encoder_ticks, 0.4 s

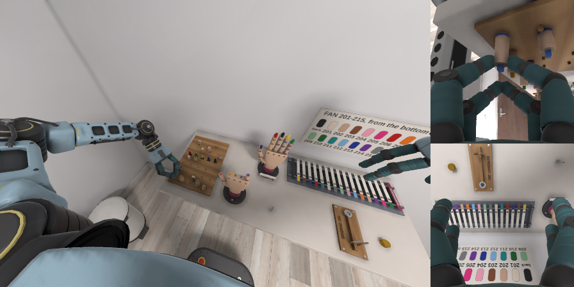R joints 114 72 -94 109 103 -106 -51, 419 -328 316, 0 0 -100, 0 100 0, 112, tips 19 -66 131, 19 66 131, -19 66 131, -19 -66 131. L joints 89 73 -121 92 -48 68 -25, 368 302 59, -26 -59 -77, 91 -41 0, 10, tips 18 11 129, 19 -14 130, -19 -5 130, -19 4 130. Torso joints 719. Base. Camera 127 26 617, 63 22 -75, 33 -94 0
3344,2869,982,3290,3224,847,1463,112,19,-66,131,19,66,131,-19,66,131,-19,-66,131,3059,2883,671,3099,1498,2827,1763,10,18,11,129,19,-14,130,-19,-5,130,-19,4,130,719,0,0,2048

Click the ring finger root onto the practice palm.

3344,2870,982,3291,3224,847,1463,112,19,-66,131,19,66,131,-19,66,131,-19,-66,131,3135,2930,712,3196,1469,2882,1884,0,18,-22,105,19,34,86,-19,39,83,-19,-39,83,719,0,0,2048
